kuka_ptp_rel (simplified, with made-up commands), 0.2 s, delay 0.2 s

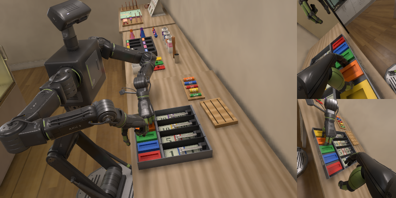R joints 92 97 -88 122 109 -60 -31, 352 -343 182, 1 0 -100, 63 78 0, 59, tips 15 10 124, 24 84 125, 7 84 126, -10 40 66, -21 39 59. L joints 62 20 -87 113 53 -58 19, 331 -91 37, -1 0 -100, -25 97 0, 55, tips 15 -12 124, 24 -82 125, 6 -82 125, -10 -41 64, -22 -39 57. Torso joints 453. Base. Camera 598 -1096 847, -19 83 -53, 98 14 -12

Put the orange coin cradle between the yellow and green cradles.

R: PTP_REL {A1 0.02, A2 0.05, A3 0.02, A4 0.10, A5 -0.04, A6 0.00, A7 0.07}
R: GRIP(58.3)
L: PTP_REL {A1 1.62, A2 0.03, A3 1.28, A4 1.51, A5 1.72, A6 -1.77, A7 0.75}
L: GRIP(53.1)
L: SET_thumb({thumb_x 0.2, thumb_y -6.3, thumb_z 0.0})
L: SET_index({index_x 0.0, index_y 5.5, index_z 0.0})
L: SET_middle({middle_x -0.4, middle_y 10.5, middle_z 0.2})
L: SET_little({little_x 0.8, little_y 0.1, little_z 1.1})
